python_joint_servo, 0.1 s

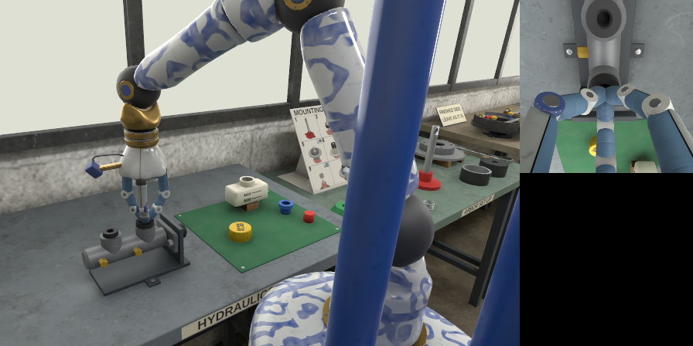R joints -30 23 13 102 -7 55 61, 407 293 938, 2 0 -100, 97 -26 2, 0, tips 0 -8 144, 5 2 144, -6 2 144. Torso joints 484. Camera -314 388 1315, 84 -39 -37, -41 -91 5
arm.servo_j([-0.523, 0.397, 0.227, 1.779, -0.115, 0.961, 1.062])
arm.gripper.move(0.000)
arm.move_thumb(0.000, -0.008, 0.144)
arm.move_index(0.005, 0.002, 0.144)
arm.move_middle(-0.006, 0.002, 0.144)
torso.move(0.484)

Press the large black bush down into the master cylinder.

arm.servo_j([-0.409, 0.261, 0.212, 1.941, -0.085, 0.777, 0.929])
arm.gripper.move(0.064)
arm.move_thumb(0.000, -0.042, 0.146)
arm.move_index(0.036, 0.021, 0.146)
arm.move_middle(-0.036, 0.021, 0.146)
